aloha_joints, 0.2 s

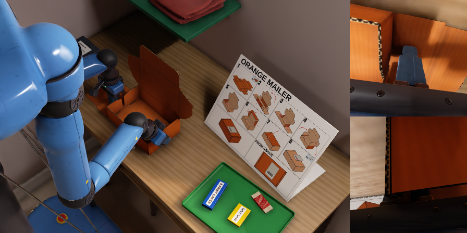R joints -20 -11 95 -12 -55 24, 457 -117 26, 52 1 -85, -1 100 0, 13. L joints -12 0 90 0 -90 13, 428 140 28, 0 0 -100, -1 100 0, 0. Torso joints 734. Base. Camera -182 -870 1381, 42 46 -78, 74 -68 0
[-0.211, 0.006, 1.572, 0.004, -1.578, 0.225, 0.00, -0.357, -0.194, 1.664, -0.217, -0.960, 0.423, 0.14, 0.734, 0.000, 0.000, 0.000]

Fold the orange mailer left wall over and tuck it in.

[-0.093, 0.022, 1.592, 0.004, -1.614, 0.109, 0.03, -0.358, -0.197, 1.657, -0.227, -0.941, 0.431, 0.10, 0.734, 0.000, 0.000, 0.000]
